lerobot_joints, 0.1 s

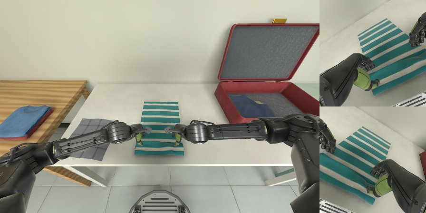R joints 74 42 -103 124 35 -68 100, 395 -81 68, -13 20 -97, 99 0 -13, 38, tips 14 20 124, 21 74 125, 4 74 126, -13 74 122, -27 76 109. L joints 46 44 -72 125 31 -78 80, 396 93 69, -13 -20 -97, -99 1 13, 39, tips 15 -20 124, 21 -74 126, 4 -74 125, -12 -74 122, -28 -76 109. Torso joints 414. Base. Head 0 46. Camera 103 0 624, 69 0 -72, 0 -100 0
{"right_j1.pos": 73.7, "right_j2.pos": 42.2, "right_j3.pos": -102.9, "right_j4.pos": 124.3, "right_j5.pos": 34.6, "right_j6.pos": -68.2, "right_j7.pos": 100.2, "right_grip.pos": 40, "right_thumb_x.pos": 14.5, "right_thumb_y.pos": 20.3, "right_thumb_z.pos": 124.3, "right_index_x.pos": 21.0, "right_index_y.pos": 73.8, "right_index_z.pos": 125.3, "right_middle_x.pos": 3.7, "right_middle_y.pos": 73.7, "right_middle_z.pos": 125.6, "right_ring_x.pos": -12.8, "right_ring_y.pos": 73.9, "right_ring_z.pos": 122.1, "right_little_x.pos": -27.5, "right_little_y.pos": 76.3, "right_little_z.pos": 109.1, "left_j1.pos": 46.4, "left_j2.pos": 43.7, "left_j3.pos": -71.5, "left_j4.pos": 125.0, "left_j5.pos": 31.0, "left_j6.pos": -78.3, "left_j7.pos": 79.9, "left_grip.pos": 40, "left_thumb_x.pos": 14.7, "left_thumb_y.pos": -20.1, "left_thumb_z.pos": 124.2, "left_index_x.pos": 21.1, "left_index_y.pos": -73.6, "left_index_z.pos": 125.5, "left_middle_x.pos": 3.6, "left_middle_y.pos": -74.1, "left_middle_z.pos": 125.1, "left_ring_x.pos": -12.5, "left_ring_y.pos": -74.5, "left_ring_z.pos": 121.7, "left_little_x.pos": -27.7, "left_little_y.pos": -76.4, "left_little_z.pos": 109.3, "t1.pos": 414.0, "forward.pos": 0.0, "left.pos": 0.0, "turn_left.pos": 0.0, "pan.pos": 0.0, "tilt.pos": 45.9}

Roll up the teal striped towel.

{"right_j1.pos": 73.7, "right_j2.pos": 42.3, "right_j3.pos": -102.9, "right_j4.pos": 124.6, "right_j5.pos": 34.1, "right_j6.pos": -68.6, "right_j7.pos": 100.4, "right_grip.pos": 40, "right_thumb_x.pos": 14.6, "right_thumb_y.pos": 20.6, "right_thumb_z.pos": 124.3, "right_index_x.pos": 20.9, "right_index_y.pos": 73.1, "right_index_z.pos": 125.2, "right_middle_x.pos": 3.7, "right_middle_y.pos": 73.0, "right_middle_z.pos": 125.5, "right_ring_x.pos": -12.8, "right_ring_y.pos": 73.9, "right_ring_z.pos": 122.1, "right_little_x.pos": -27.4, "right_little_y.pos": 75.6, "right_little_z.pos": 109.1, "left_j1.pos": 46.5, "left_j2.pos": 43.7, "left_j3.pos": -71.6, "left_j4.pos": 125.3, "left_j5.pos": 30.7, "left_j6.pos": -78.7, "left_j7.pos": 79.9, "left_grip.pos": 40, "left_thumb_x.pos": 14.8, "left_thumb_y.pos": -19.8, "left_thumb_z.pos": 124.3, "left_index_x.pos": 21.1, "left_index_y.pos": -73.1, "left_index_z.pos": 125.5, "left_middle_x.pos": 3.6, "left_middle_y.pos": -74.2, "left_middle_z.pos": 125.0, "left_ring_x.pos": -12.5, "left_ring_y.pos": -74.6, "left_ring_z.pos": 121.7, "left_little_x.pos": -27.6, "left_little_y.pos": -76.5, "left_little_z.pos": 109.3, "t1.pos": 414.0, "forward.pos": 0.0, "left.pos": 0.0, "turn_left.pos": 0.0, "pan.pos": 0.0, "tilt.pos": 45.8}
